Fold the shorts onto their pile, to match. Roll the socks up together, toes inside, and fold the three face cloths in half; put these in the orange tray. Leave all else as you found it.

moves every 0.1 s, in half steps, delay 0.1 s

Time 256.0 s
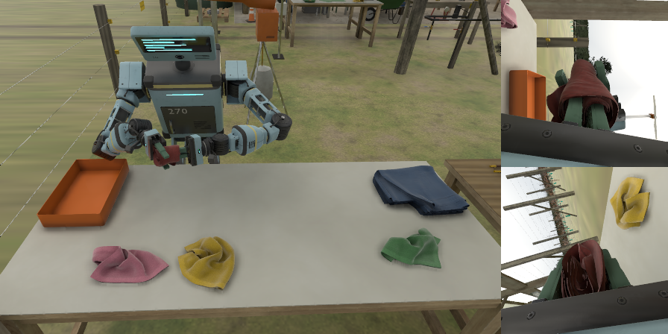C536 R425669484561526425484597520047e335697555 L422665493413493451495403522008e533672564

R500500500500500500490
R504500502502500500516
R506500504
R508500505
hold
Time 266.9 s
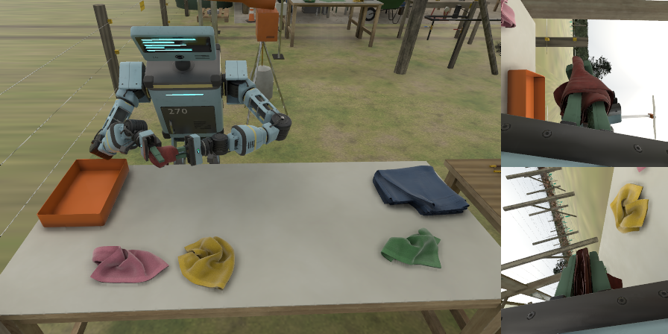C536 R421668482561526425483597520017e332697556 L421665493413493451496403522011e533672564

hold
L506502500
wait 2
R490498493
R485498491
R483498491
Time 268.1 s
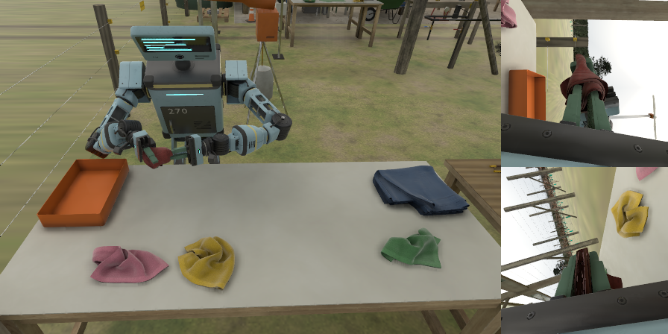C536 R416668479561526425483597520016e327694556 L422665493413493451496403522011e533672564

R488498493
R490500493
R494500496
hold
hold
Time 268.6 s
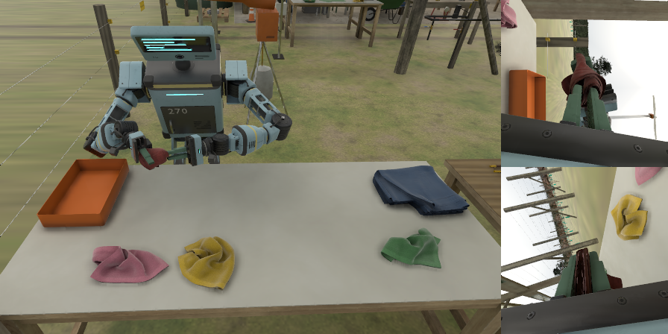C536 R413668477561526425483597520016e326694556 L422665493413493451496403522011e533672564

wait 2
R492500497
R484498493
R481498491
R483498491
R483498489
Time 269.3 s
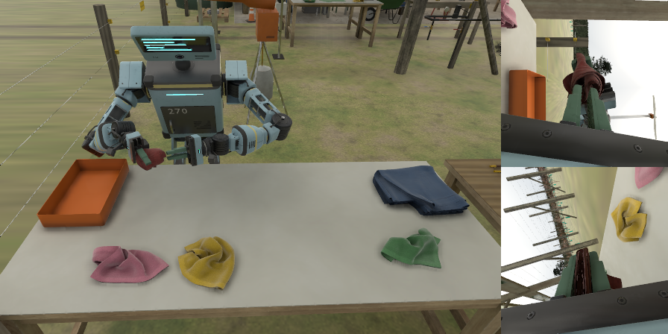C536 R410667476561526425483597520016e324693557 L422665493413493451496403522011e533672564

R483498489
R481498491
R483498491
R483498491
R483498491
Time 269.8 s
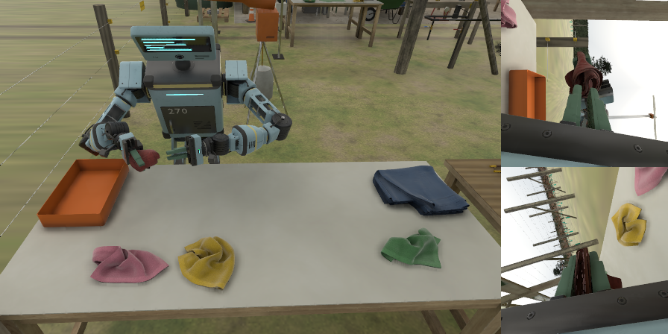C536 R405667473561526425483597520016e321691558 L422665493413493451496403522011e533672564

hold
R498500498
hold
R500500500
R496500502500498500500
R474508502504488504500
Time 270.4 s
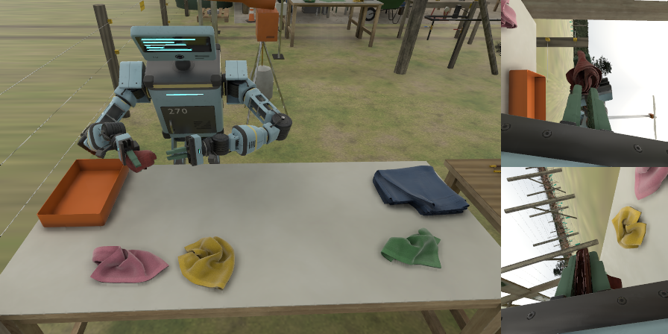C536 R403667472561526425483597520016e320691558 L422665493413493451496403522011e533672564

R450516504507478511500
R435516505507474513500
R433518507509474513500
R435518505509474513500
R435518505509474513500
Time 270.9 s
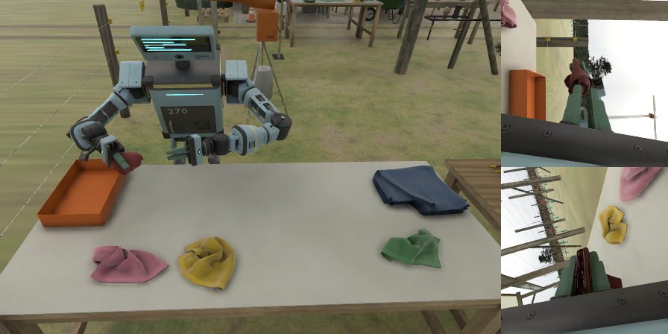C536 R388671473572536441471593522016e306681563 L422665493413493451496403522011e533672564

R435518507509474511500
R435516507507474511500
R435518507507474513500
R437520508507474515500
R443534512507472515500
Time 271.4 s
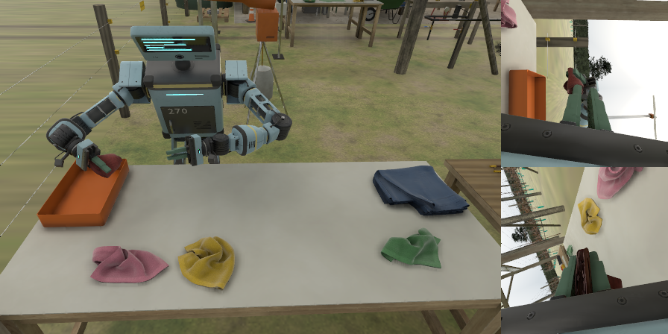C536 R370676475580547463457588520016e303677563 L422665493413493451496403522011e533672564

R451550517505470514500
R453558517503472516500
R453558517501472516500
R453556517501472516500
R451558517503472516500
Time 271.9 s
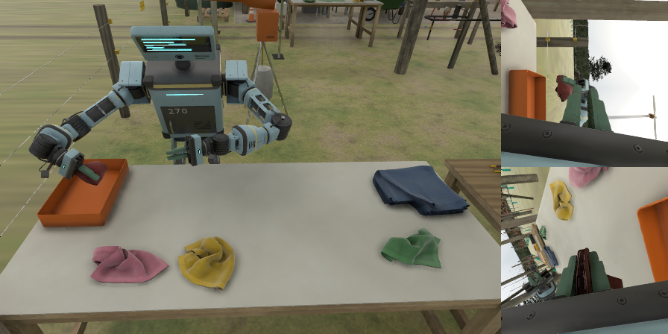C536 R356690480580558486442581508016e304676561 L422665493413493451496403522011e533672564

R451558517503472516500
R455558515503472514500
R473562508501482510500
R494572504
R506574500e506522506
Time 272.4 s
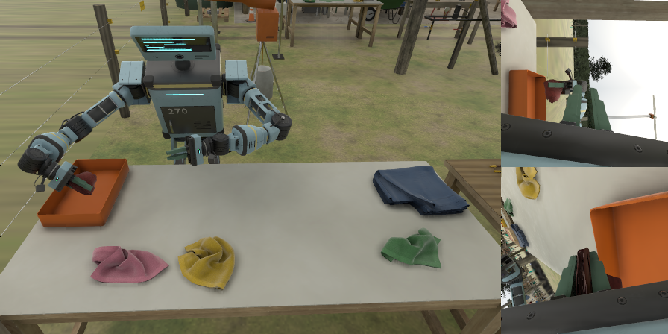C536 R346704483575566504434575497016e308675558 L422665493413493451496403522011e533672564

R506568498
R502542498
hold
R500500500
hold
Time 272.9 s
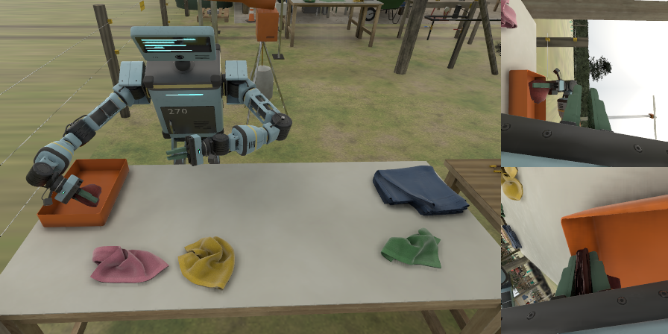C536 R347718483575567504433575497016e310679558 L422665493413493451496403522011e533672564

hold
hold
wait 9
R498510500498500500500
R498518500498500498500
R496522500500498496500
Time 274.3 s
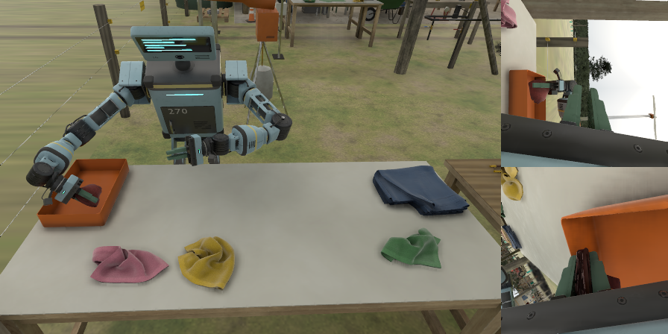C536 R347719483575566503434575497016e310680559 L422665493413493451496403522011e533672564

R496524500500498496500
R496524500
R496522500500500498500
R496522500500500496500
R498520500498500496500
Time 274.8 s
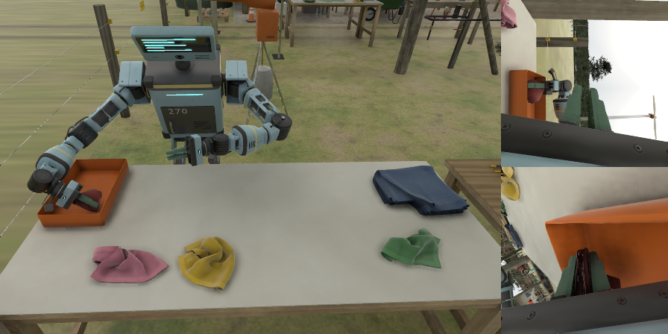C536 R346725483577563504437577497016e312682557 L422665493413493451496403522011e533672564

R498512500
hold
R500500500
hold
hold
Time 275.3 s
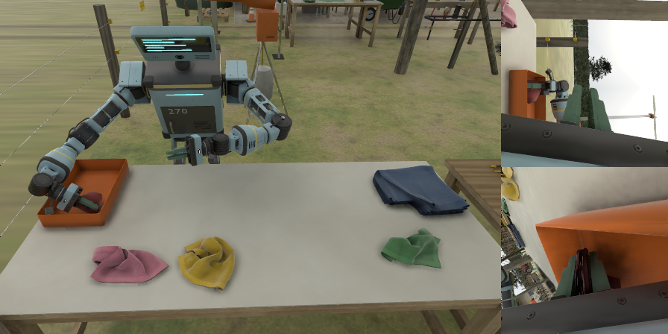C536 R346727483579562504438579497016e314683557 L422665493413493451496403522011e533672564

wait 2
R500498500500498500505
R500496500500500500510
R500496500500500500506
R498496500500500500508
R500496500
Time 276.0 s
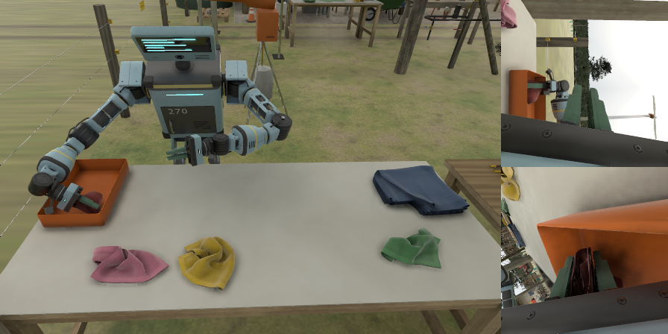C536 R346727483579562504439579497024e313682557 L422665493413493451496403522011e533672564

R500496500500500500519
R500496500
R498496500
R488494499500500504500
R474492498500500506500
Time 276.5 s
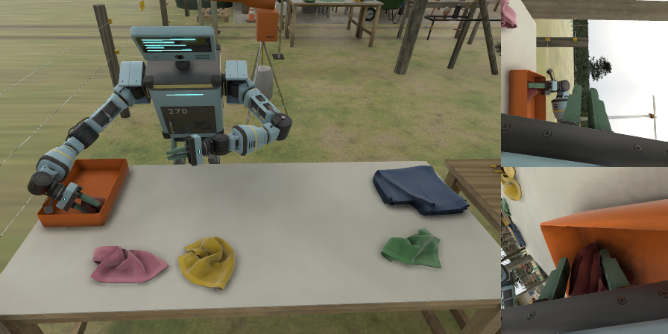C536 R346726483579561504439579497045e313682557 L422665493413493451496403522011e533672564

R468490500500500506500
R468490500500500506504
R470490498499500508500
R470492498499500508500
R470490498500500506500
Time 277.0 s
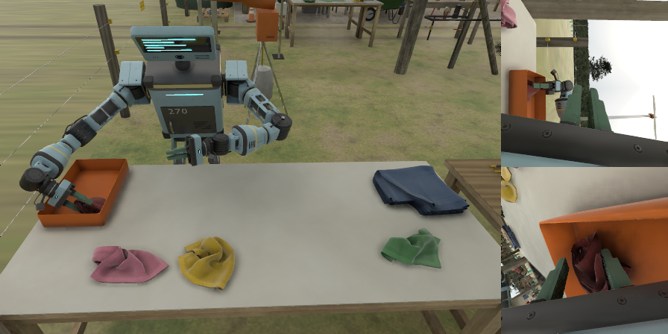C536 R338723483575566503434575497049e312678556 L422665493413493451496403522011e533672564

R472488500501500508504
R478472502501500518500
R482454503498500528503
R484448505498500532500
R486448505500500532503e473466510
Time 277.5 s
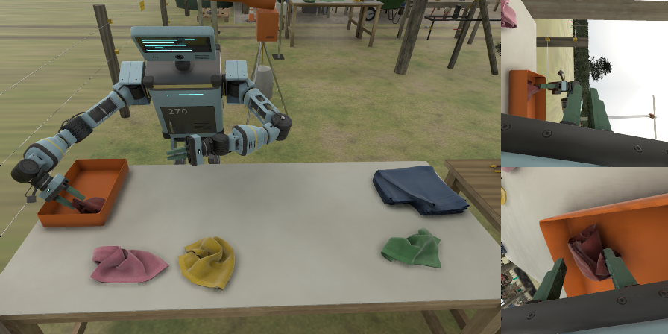C536 R330715483562578503422562496056e306672558 L422665493413493451496403522011e533672564

R486448503500500532500
R486450503498500528500
R492468501499500518500
hold
hold
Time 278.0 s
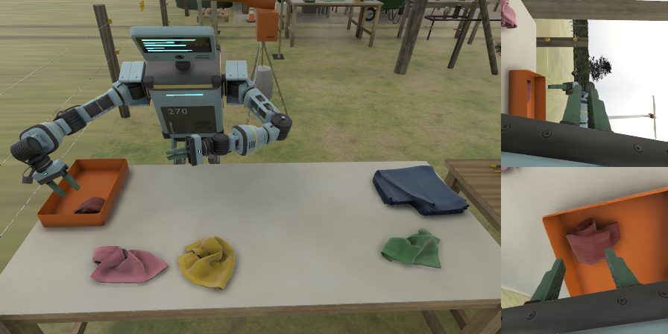C536 R327704484542591502409542496059e303666559 L422665493413493451496403522011e534672564

hold
hold
hold
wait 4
L500500500498500500500
L498500502494500498500
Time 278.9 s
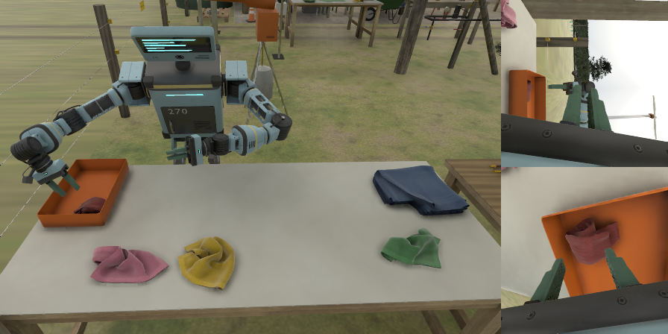C536 R327704484542591502409542496059e303666559 L422665493413493451496403522011e534672564

L496498504488502493500
L492498505481506487500
L490498505471510482500
L487502507464512477500
L485504511456514471500
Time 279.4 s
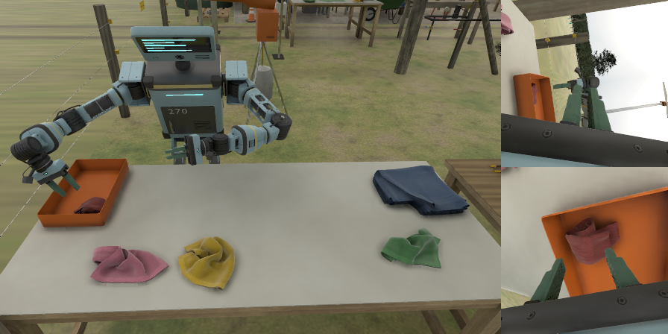C536 R327704484542591502409542496059e303666559 L420665494410494457487410540011e532671563

L483508513448518466500
L485514513440522464500e489482487
L489522511435524459500e489480487
L491526509431526455500
R500500500 L497536508429528451500
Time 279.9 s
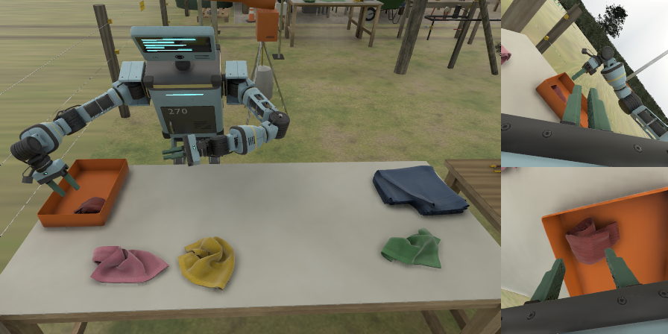C536 R327704484542591502409542496059e303666559 L416668498404505474475446580011e530668561

L506544506425532449500
L514550501426538447500
L525554494428542445500
L535556488430544443500
L547556483434546441500
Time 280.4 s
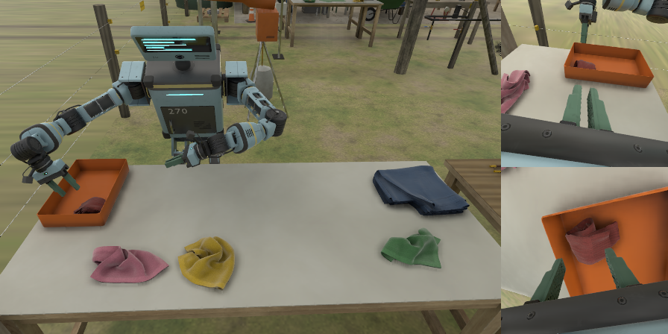C536 R327704484542591502409542496059e303666559 L420682498411544491504527596011e525661556

L558552478440546442500
L568546473446548442500e485474489
L576538471454548441500e483478489
L580528472462548441500e481478489
L582520472470544444500e485476491
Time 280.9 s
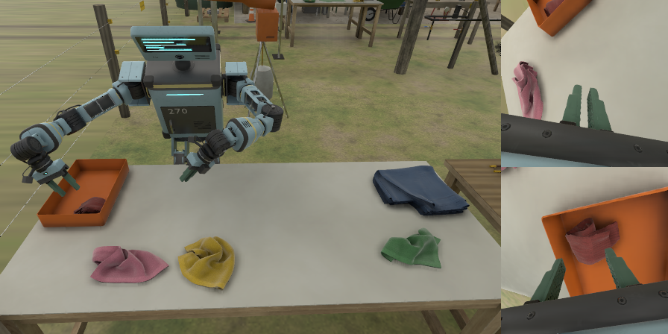C536 R327704484542591502409542496059e303666559 L436694492439579493559552562011e522655553

L582512474476542448500e485478491
L580504478481538451500e486482493
L574496479487532455500e488478495
L565494485493528461500e488482495
L557490488496524468500e490486495
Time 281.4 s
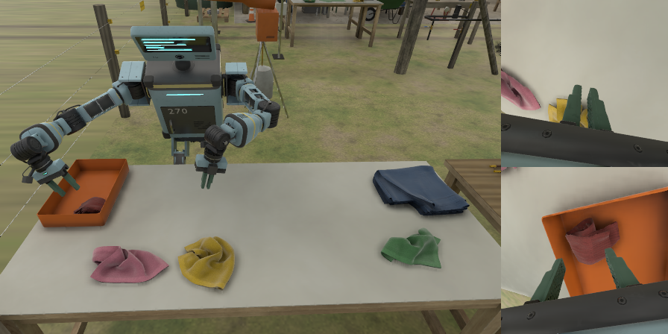C536 R327704484542591502409542496059e303666559 L458697485478597490595524522011e518650551

L549488489498518474500e494488498
L537492493500514478500e492492497
L524490496499508486500
L512496499499504492500
L504500500
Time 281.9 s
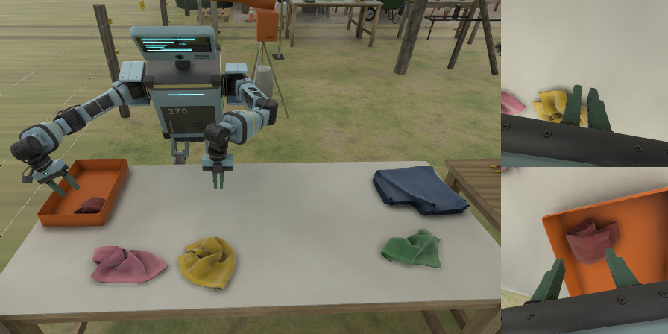C536 R327704484542591502409542496059e303666559 L470694482499599490600501506011e516647550

hold
hold
R506500500 L500500500500500500507
R536494497498500506500
R567490495495500514500 L500500500500500500509
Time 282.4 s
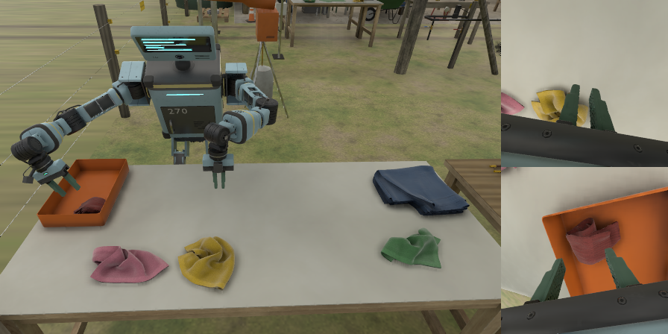C536 R328704484542591502409542496059e303666559 L471694482501599489600500505018e516646550

R583488494495502516500
R585488492497502516500 L500500500500500500507
R583488492497500516500 L500500500
R583486494495500516500 L500500500500500500507
R583486494495502516500
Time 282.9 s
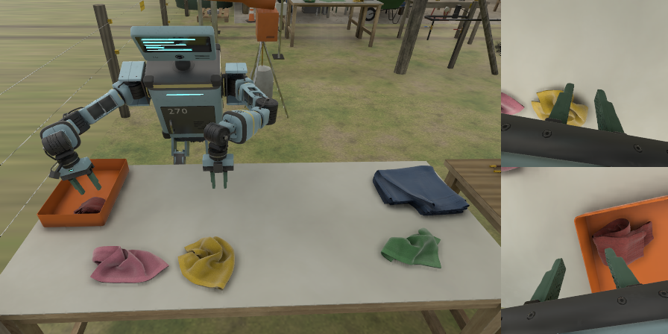C536 R351701482527596498404527495059e309667554 L471694482501599489600500505039e516646550

R583486494495502516500e544488467 L500500500500500500507
R583488492495500516500e548484467
R583488492495500516500 L500502500500500500507
R581488494497500516500
R581486494497502516500 L500500500500500500507
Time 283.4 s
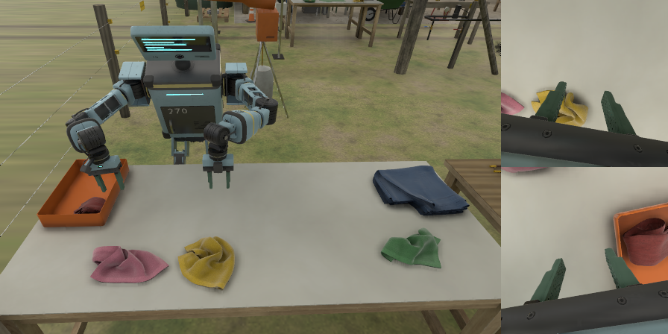C536 R374697480512599493401511495059e322664545 L471694482501599489600500505053e516646550

R583486494495502516500
R577486493495500514500
R546492495497500508500
hold
hold
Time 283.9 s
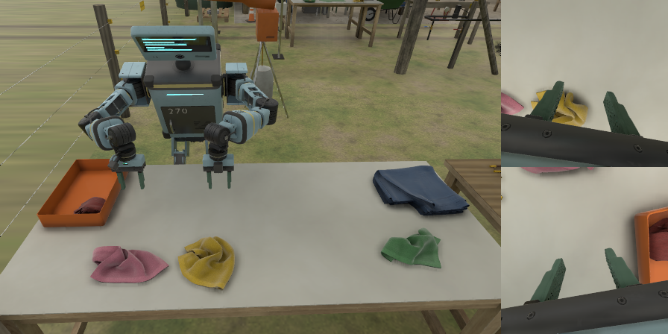C536 R391694478500599490400500495059e339660538 L471694482501599489600500505060e516646550

hold
B501500500
B508498499
B522495498
B537492497
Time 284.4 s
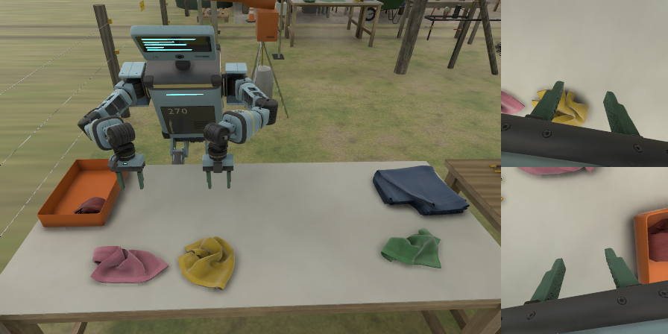C536 R390693477501599489400500495059e339660537 L470693481501599489600500505060e516646549

L499508490502500500500 B548489497
B554487496
B554487496
B548489496
B538492497
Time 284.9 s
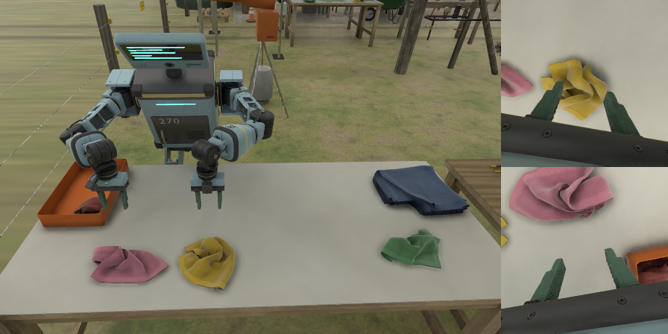C536 R382694446501599490400500497059e332660507 L463694449500599490600500503060e510646517

B523495498
B508498499
hold
hold
hold
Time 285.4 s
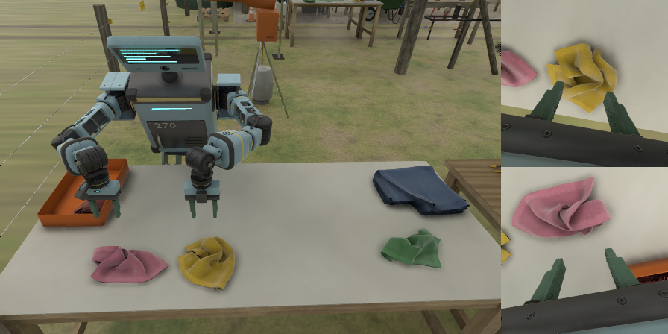C536 R381694441501599490400500497059e331660502 L461694444500599489600500503060e508646510

hold
hold
hold
R498498504500502500503 L498502500498502500500
R485498513496506496500 L481514489494512502500
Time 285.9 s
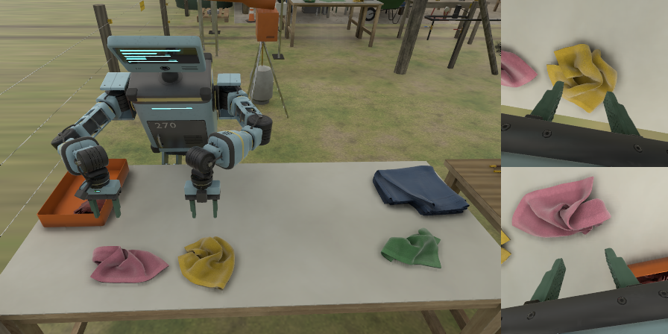C536 R381694441500599490400500498062e331660502 L461694443500599489600500502060e508647510

R473498525493512490500 L463528478488522503497
R464498530491516488500 L453532476486528505500
R464496532493516488500 L455532476486528505500
R466496532493516490500 L455530476484528507500
R466496530493516490503 L455532474484528507497
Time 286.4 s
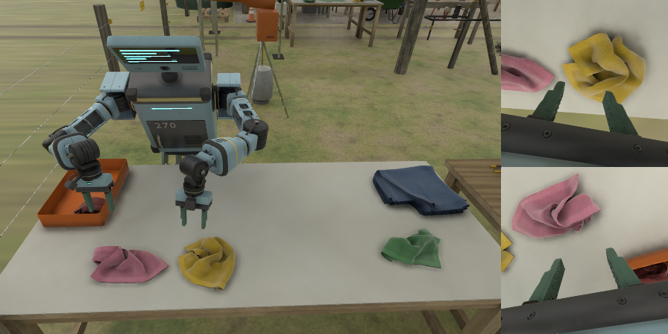C536 R373693448508598482401510510062e318665507 L451702438493597479598503480057e505651509

R466496530493516488500 L455532476484528505500
R466496530493516488500 L455532476484528505500
R466496532493516490500 L455530476486528505500
R466496530491516490503 L455532476486528505497e474518495
R464496530491516490500 L453532476484528505500
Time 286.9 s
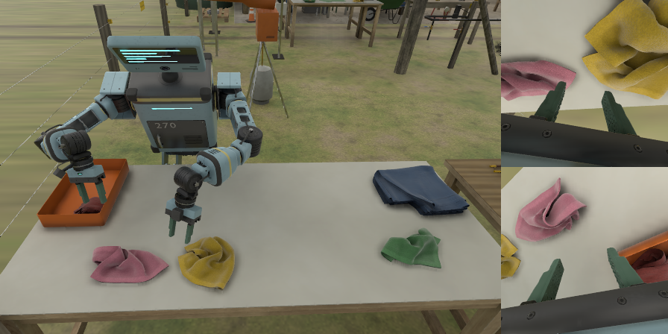C536 R363692457515595471406522525068e300669520 L437711430479592468588504452051e498659508

R464496530493516488500 L453532478484528505500
R466496530493514488500 L455530478484528505500
R469496528493514490500 L459530478486526505500
R481498517 L475518487492514504500
R494500506 L492506496496504502500
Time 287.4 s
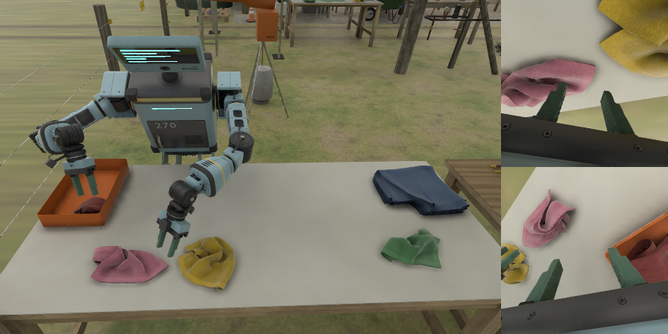C536 R355691465519591463412533535068e290670530 L426719425467587463574500433051e491665507

R500500500500500500500
hold
L498504500
L494520498
L490536494
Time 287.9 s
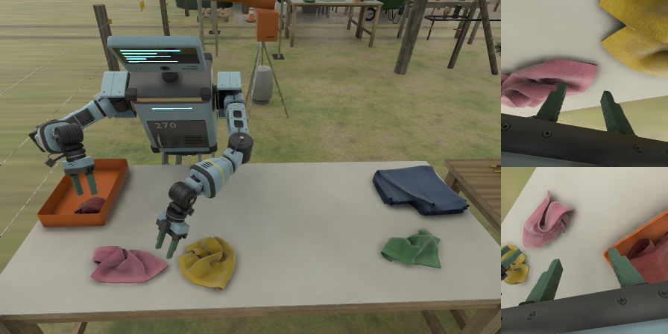C536 R354691465519591462412533535068e289670531 L426720424466586462574500433051e490665507

L489544489
L489544489
L488544491
L490542492
L494524494
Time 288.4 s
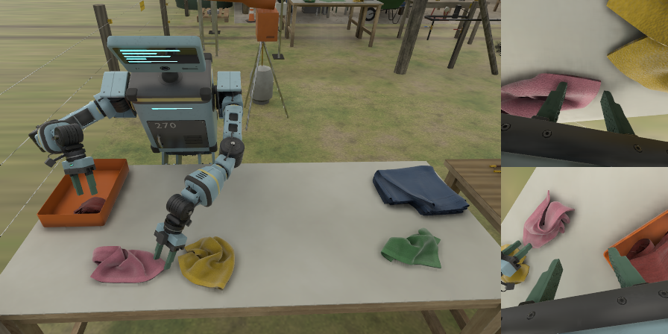C536 R354691465519591463412533535068e289670531 L422732422466586463574500433051e480672508

hold
L500510500
hold
L500510500500500498494
hold
hold
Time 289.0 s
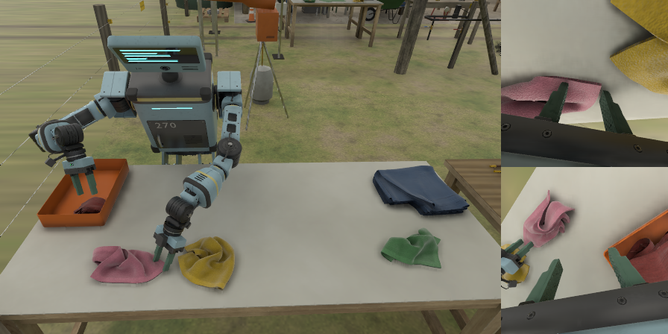C536 R354691465519591462412533535068e289670531 L422732422465586463574500433045e479672508

hold
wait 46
L504510498500500498494
hold
hold
L504508500
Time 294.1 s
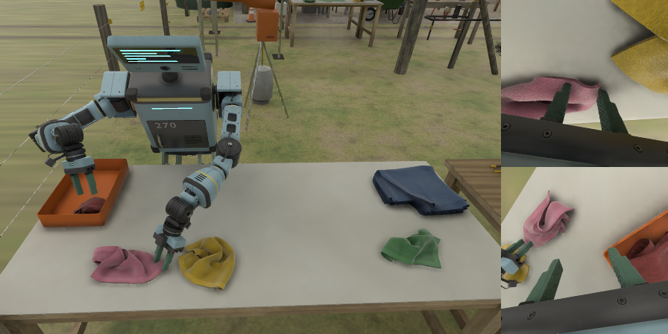C536 R354691465519591462412533535068e289670531 L422732422465586463574501432040e479672508

L504508500500498498495
hold
L504508498
L504508498500500496494
hold
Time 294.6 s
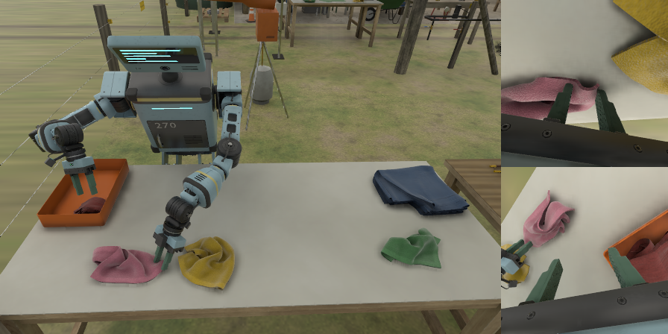C536 R354690465519591462412533535068e289670531 L421732422465586463574501433029e479672508

hold
L504508498500500498495
hold
hold
L504506500500498498494
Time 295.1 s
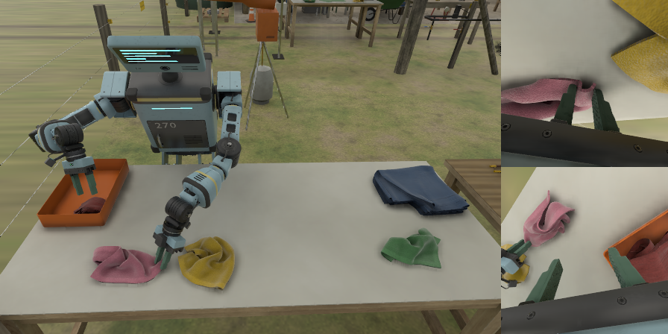C536 R354691465519591462412533535068e289670531 L421732422466586463574500432024e478672508

hold
hold
hold
L504506498502500498495
hold
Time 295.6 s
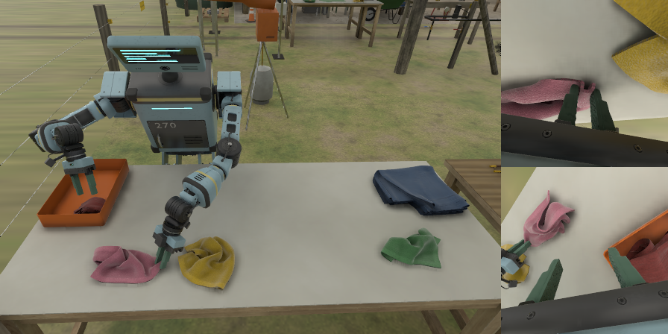C536 R354691465519591462412533535068e289670531 L421732422466586463574500433014e479672508

L504506500500500500500
hold
L504506500500500498493
L504506500500500498493
L504506500500500498495
